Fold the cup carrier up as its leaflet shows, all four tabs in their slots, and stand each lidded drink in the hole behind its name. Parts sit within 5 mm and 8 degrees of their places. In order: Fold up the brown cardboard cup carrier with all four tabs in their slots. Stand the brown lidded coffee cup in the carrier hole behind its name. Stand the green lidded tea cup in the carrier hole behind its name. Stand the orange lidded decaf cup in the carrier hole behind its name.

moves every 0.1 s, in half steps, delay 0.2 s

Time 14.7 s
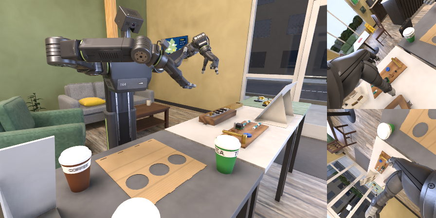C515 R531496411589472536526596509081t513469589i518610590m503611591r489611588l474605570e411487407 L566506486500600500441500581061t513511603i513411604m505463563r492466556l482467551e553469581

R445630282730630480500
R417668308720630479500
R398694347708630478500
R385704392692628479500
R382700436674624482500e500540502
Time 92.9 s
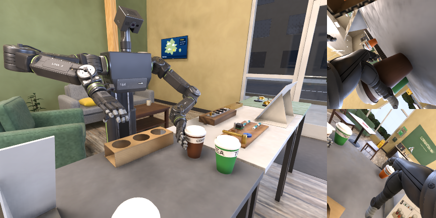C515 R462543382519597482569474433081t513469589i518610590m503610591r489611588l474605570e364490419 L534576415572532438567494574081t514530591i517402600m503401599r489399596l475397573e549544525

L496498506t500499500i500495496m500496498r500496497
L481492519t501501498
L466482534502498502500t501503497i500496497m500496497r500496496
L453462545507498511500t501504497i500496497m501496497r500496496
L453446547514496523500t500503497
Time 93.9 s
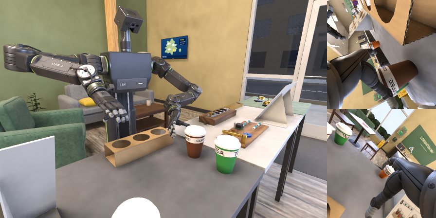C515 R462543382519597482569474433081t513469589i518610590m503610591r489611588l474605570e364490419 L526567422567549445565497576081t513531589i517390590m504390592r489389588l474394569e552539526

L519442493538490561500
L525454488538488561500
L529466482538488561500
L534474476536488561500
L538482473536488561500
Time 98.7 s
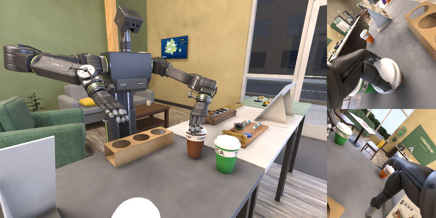C515 R462543382519597482569474433081t513469589i518610590m503610591r489611588l474605570e364490419 L536562417499600497549503587079t512507604i518415606m503415606r489419602l477419589e554524511

Lt501500500i500499500m500499500r500499500l500499500
Lt501500500i500498499m500498500r500498500
L500506502t500499500i500497499m500497500r500497500l500497499
Lt500499500i500496498m500497500r500496500l500497498
Lt500502499i500491496m500493498r500493500l500495497
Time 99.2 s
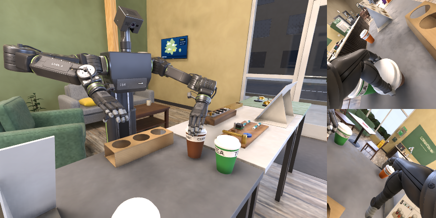C515 R462543382519597482569474433081t513469589i518610590m503610591r489611588l474605570e364490419 L535562415499600497549503587081t512512603i518415606m503415606r489418602l477418589e554524510

Lt501509495i500486493m500489495r500487496l500491494
Lt501513492i500485492m500489494r500486493l499484489
Lt499511492i500488493m500490494
Lt499504497i500492494r500492495
Lt500499500i500493495l499496496
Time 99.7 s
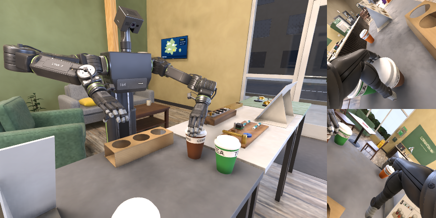C515 R462543382519597482569474433081t513469589i518610590m503610591r489611588l474605570e364490419 L535563415499600497549503587081t513521598i518405602m503403601r489405599l478410585e554524510

L500500504498500502500i500495496
L500504500494500504500i500496496
L502510498487500507500
L502514496483500511500i501497497
L504516498481500511500i501497497
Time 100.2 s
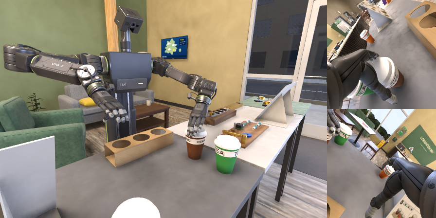C515 R462543382519597482569474433081t513469589i518610590m503610591r489611588l474605570e364490419 L535563416498600496549504587081t513524595i517399598m503398598r489397594l477402578e554525510

L502512500485500509500
L502506500i500497497
Li500497497
Li500497497
Li500497497
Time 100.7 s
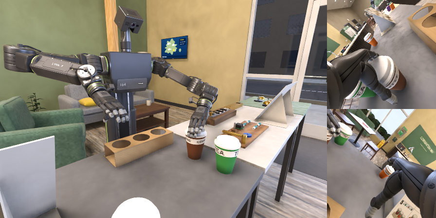C515 R462543382519597482569474433081t513469589i518610590m503610591r489611588l474605570e364490419 L535565414492599486549516586081t513524595i518398598m503398598r489397594l477402578e553529513

Li500497497
Li500497497
Li500497497
Li500498497
Li500498497
Li500498497
Li501497497
Li501497497
Li500497497
Li500497497
Li500497497
Li500497497
Li500497497
Li500497497
Li500497497
Li501498497
hold
Lt500498502i500501500m500501501r500502501l500501501
Li500502501
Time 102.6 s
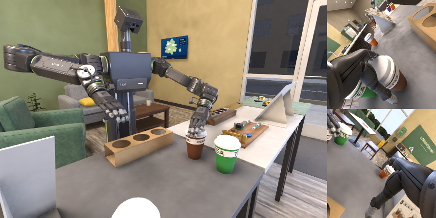C515 R462543382519597482569474433081t513469589i518610590m503610591r489611588l474605570e364490419 L535566414492599486548516586081t513524595i517397597m503398598r489397594l476401577e553529513

L502500500t500499501i500504502m500502501l500502501
Lt500495503i500508505m500507504r500506504l500506505
Lt500489506i500512507m500512507r500511507l500510508
Li500513507m500512506r500511506l500511507
L500498502t500492504i500515504m500512503r500512504l500512507
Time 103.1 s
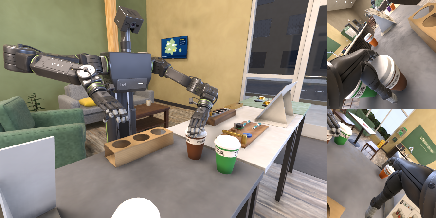C515 R462543382519597482569474433081t513469589i518610590m503610591r489611588l474605570e364490419 L536566414492599486548516586081t513522597i518401599m503400599r489400596l477405581e553529513

Lt500497501i500502501m500512501r500512501l500508504
Lt500485504i500506502m500501500r500504500l500499500
Lt500470506i499511504m501503501r500503500
Lt501457503i499521504m501507501r501500500l500496498
Lt500461502i499522505m501511501r501505501
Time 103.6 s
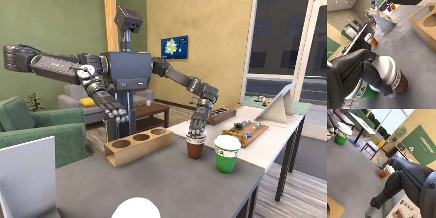C515 R462543382519597482569474433081t513469589i518610590m503610591r489611588l474605570e364490419 L536566414492599486548517586081t513514602i518409604m503412605r489416602l477420590e553529513

Li499523505m500512501r501508502
Lt499467501i499525505m501514501r501511502
Lr501510502
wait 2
L500496502
L500492502
L500486502
L500482502
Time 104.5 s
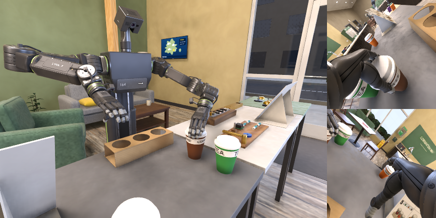C515 R462543382519597482569474433081t513469589i518610590m503610591r489611588l474605570e364490419 L536566414491599486548517586081t513508604i519409603m503410605r489414602l477417588e553529513

L500482504
Li497523505r502508501
hold
L500492502
L500494502
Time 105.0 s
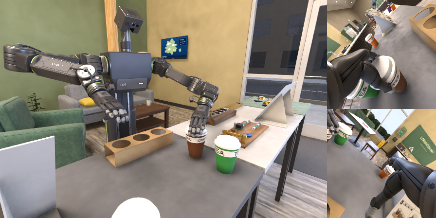C515 R462543382519597482569474433081t513469589i518610590m503610591r489611588l474605570e364490419 L536564414492599486548516586081t513507604i519409604m503410605r489414602l477417588e553528513

Lt498466502r502508501
L496496504
L481496513
L464496522
L450496531
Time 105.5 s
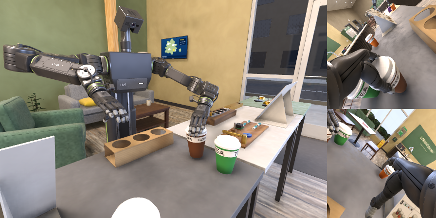C515 R462543382519597482569474433081t513469589i518610590m503610591r489611588l474605570e364490419 L536563414492599486548516586081t512509603i519409604m503411605r489414602l477417588e553528513

L439496536
L433498540
L431498541
L435496538e505504518
L442496534e503504514
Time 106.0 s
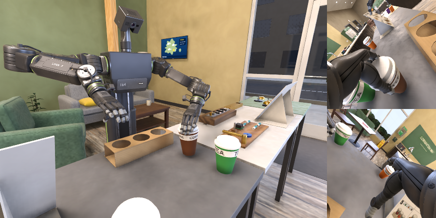C515 R462543382519597482569474433081t513469589i518610590m503610591r489611588l474605570e364490419 L527563419492599486548516586081t512509603i519410604m503411605r489414602l477417588e555530517

L458496525e503500508
Lt500466502i497521504m501512501r502509501
hold
hold
hold
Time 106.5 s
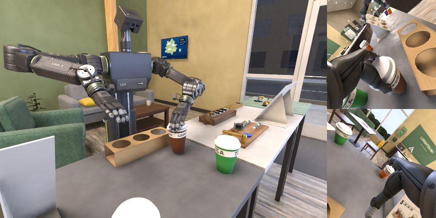C515 R462543382519597482569474433081t513469589i518610590m503610591r489611588l474605570e364490419 L516563424492599486548516586081t512509603i518410604m503411605r489414602l477417588e555531520

L500472504
L500444506498500504500
L499416508
L495404514498500506500
L482410525500500506500
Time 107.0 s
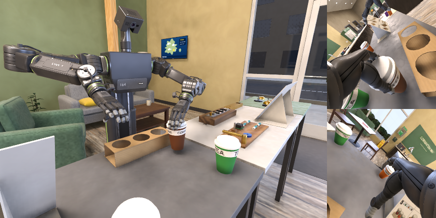C515 R462543382519597482569474433081t513469589i518610590m503610591r489611588l474605570e364490419 L516559424491599485548517586081t512508604i518410604m503411605r489414602l477417588e556529520

L465424538500500506500
L448452551
L436476560
L429492565
L427500567
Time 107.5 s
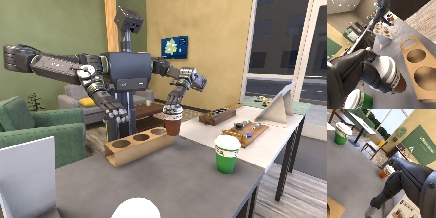C515 R462543382519597482569474433081t513469589i518610590m503610591r489611588l474605570e364490419 L510544430488598485547519586081t512508604i518410604m503411605r489414602l477417588e558524521

L429502565
L436502562t500468502i497521504r503510502
L455500545
L474500526
hold
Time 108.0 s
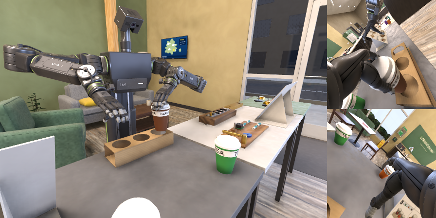C515 R462543382519597482569474433081t513469589i518610590m503610591r489611588l474605570e364490419 L497545442488598484547520586081t512508604i518410604m503411605r489414602l477417588e559527524

Lr503508501
hold
hold
L502518504
L504542506498500502500
L504566504e496526528
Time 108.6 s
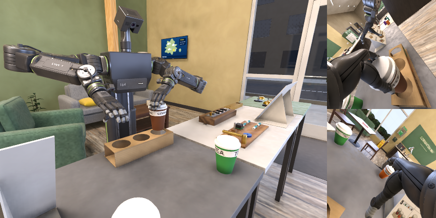C515 R462543382519597482569474433081t513469589i518610590m503610591r489611588l474605570e364490419 L495545444487598485547519586081t513508604i518410604m503411605r489414603l477417588e558528525

L504578504
L502576504
L500568504
L500554504
L500540504
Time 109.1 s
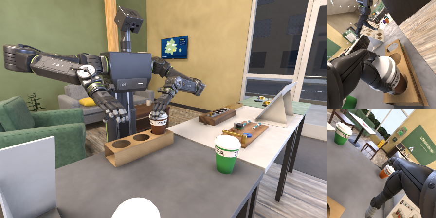C515 R462543382519597482569474433081t513469589i518610590m503610591r489611588l474605570e364490419 L495558444486598484547520586081t513508604i518410604m503411605r489414603l477417588e557532529

hold
L500510504
hold
Lt498469502m502513501r502509502
hold
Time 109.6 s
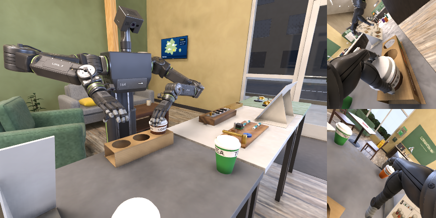C515 R462543382519597482569474433081t513469589i518610590m503610591r489611588l474605570e364490419 L495565444486598484547521586081t513508604i518410604m503411605r489414603l477417588e556536531

hold
L500502502t499484503i498510503m501507501r501505501
Lt501500500i500501500m499500500r500500499l500499500
Lt501501500i500499499m500499499r500499500
Lt501500500i500499499m500498499r500498500l500499499
Lt500501500i500498499m500498499r501498500l500498499
Lt500501500i500498499m500498499r501498499
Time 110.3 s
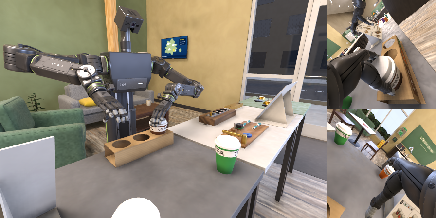C515 R462543382519597482569474433081t513469589i518610590m503610591r489611588l474605570e364490419 L495565444487598484547520586081t512511603i518408603m502409605r488412602l477417588e556536531

Lt500508496i500492495m500492495r501492496l500492495
Lt502513492i500489492m501490493r500488493l500489492
Lt500512491i500492494r500490494
Lt497505496i500498499m501497498
Lt498500500i500502502m500501501
Lt500498502m500501501l499497497
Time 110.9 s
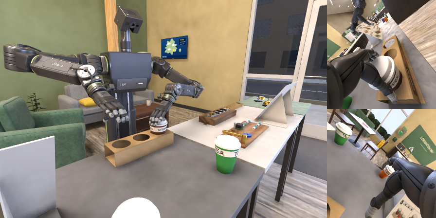C515 R462543382519597482569474433081t513469589i518610590m503610591r489611588l474605570e364490419 L495565444487598484547520586081t514524596i518398596m503398598r489400597l478407582e556536531

Lt501497502
Lt501498501
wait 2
R488498501500496500500 L500470502t500502499i500499499m500499499r500498499
R476498500500492500500 L502442500t500503498i500498498m500498498r500498498
R460496497498486500500 L511414493500496498500t500503497i500497497m500497497r500497498l499497497
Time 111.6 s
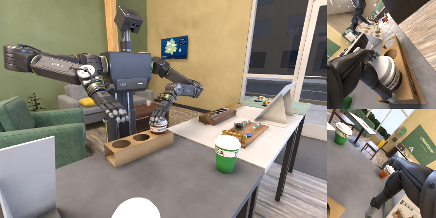C515 R462543382519597482569474433081t513469589i518610590m503610591r489611588l474605570e364490419 L495565444487598484547520586081t513522597i518400598m503399599r489399595l477405580e556536531

R448496496500482500500 L525410480500490498500t500502498i500498498m500498498
R436496494500480500500 L553432454500478498500t500501499i500498499m500498499r500498499l498494494
R430498493500478500500 L581462429502468498500t500501499i500498499r500498499
R428498493500476500500 L600486413502460498500m500499499
R428496493500476500500 L611498405502456498500t500501499m500499499r500499499l499497497
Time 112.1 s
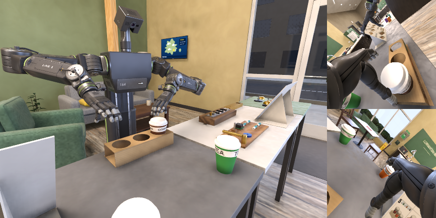C515 R455542381520597483575474439081t513469589i518610590m503610591r489611588l474605570e357493424 L499552441488598484544520588081t513525594i518397595m503396596r489396593l477404579e558530527

R428496493500476500500 L615504404502454498500l499497497
R428494493500474500500 L615506404502452498500t500501499i499499499m500499499r500499499l499497497e487488453
R428496493500474500500 L615506404500452496500e484486447
R428496493500474500500 L615506404500452496500t500501499m500499499e480484440
R428496495500474500500 L615506402500452496500l500499499
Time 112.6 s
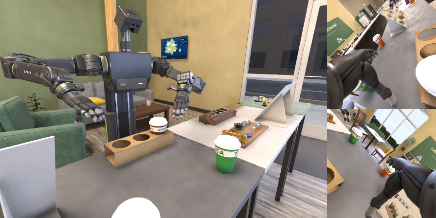C515 R440542379522597487584474452081t513469589i518610590m503610591r489611588l474605570e347498433 L520551423493598484517517597081t513526593i518395594m503394595r489394592l475399575e556528520

R428496495500474500500 L615506402500454496500t500501500i500499500m500499500r500499499
R432494495498476500500 L615506402502454496500m500499500
R436496496498478500500 L613506405502454494500i500499499l500499499
R444496496500480500500 L606506411500456494500t500501499
R454498497500484500500 L591504424500462494500
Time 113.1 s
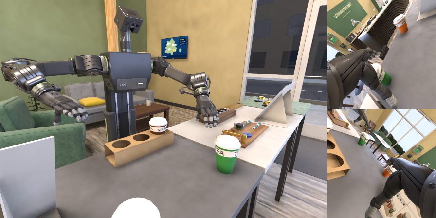C515 R426542377524597491591474467081t513469589i518610590m503610591r489611588l474605570e342503440 L542552403499599485487515598081t512528592i517393593m503393594r489393591l475397573e551524506

R470498500 L564502448498474496500
R486496501500494500500 L536502474
R496496504
hold
hold
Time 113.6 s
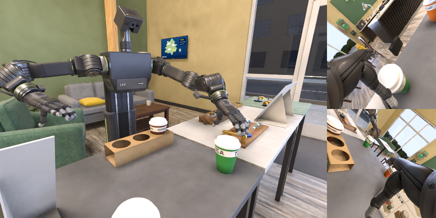C515 R418542376526596493593473476081t513469589i518610590m503610591r489611588l474605570e341504443 L558553389504599486466514593081t513529592i517393592m503393594r489392591l475397572e542518492

hold
L500516504
L500532506t500499501m500501500r500501501l500501501
L502548506t500497502i500502501m500502500
L502554506t500498502i500502502m500503502r500502502l501502502
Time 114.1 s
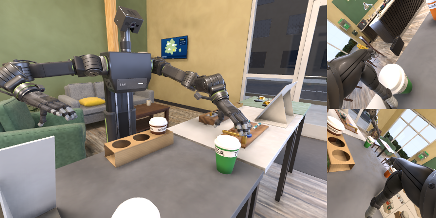C515 R418541376526596493594474477081t513469589i518610590m503610591r489611588l474605570e341504442 L559554389505599486465515592081t513529592i517393592m503393594r489392591l475397572e542519492

L502552504t500497502i500502501m500501500r500502502l501502502
L502548502t500489506i500506503m500503501
L500532502t500499501i500501500m500499500
Lt500494504i500504503m500502502
Lt500505498i500498500m500500501
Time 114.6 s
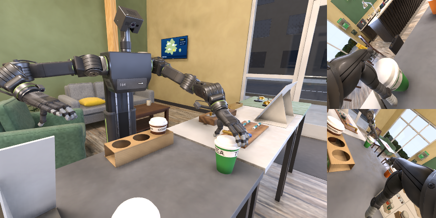C515 R418541376526596493594474477081t513469589i518610590m503610591r489611588l474605570e341504442 L559563389505599486465515592081t512524595i517396594m503396595r489395593l476399575e540523492

Lt500499500i501500500r500502501l500501501
L500500504t501490504i500504502m500503501
Lt500498501i500504503m500504503r500504503l501502503
Lt500495503i500508506m500509506r500509506l501507506
Lt500505498i500509506m500510507r500513508l501510508
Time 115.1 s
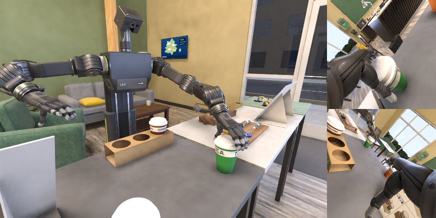C515 R418541376526596493594474477081t513469589i518610590m503610591r489611588l474605570e341504442 L559566389505599486465515592081t513520597i518398596m503397596r489396594l476400576e539524492

Lt500508495i500511506m500511506r500513506l500511508
Li500512505m500511504r500513503l499509506
Li500499500m500511502r500512501l499510505
Li500498499m500511501r500512500l500511504
Li500499500m500499500r500502500l500504502
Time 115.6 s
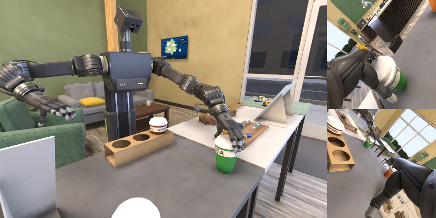C515 R418541376526596493594474477081t513469589i518610590m503610591r489611588l474605570e341504442 L559566389505599486465515592081t513524595i518410604m503411605r489413602l477415587e539524492

Lt500489506i500508502m500501500r500497500l500495498
Lt501476511i500516504m500504500r500495500
Lt501471511i499519503m500510500r501502500
Lm500511500r501505500
Lt501474507i499520504m500515500l500502501
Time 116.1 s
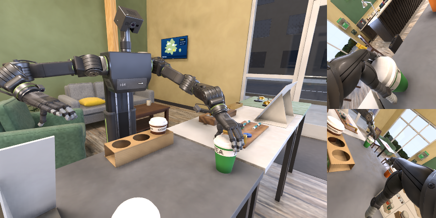C515 R418541376526596493594474477081t513469589i518610590m503610591r489611588l474605570e341504442 L559566389505599486465515592081t513521597i518414605m503416606r489417602l477418589e539524492

Li499520503m500515499r500505501
Lt500477505i499522503m501516499r500506501
Lt498478504
hold
Lt497483503i499518503m501512499r501503500
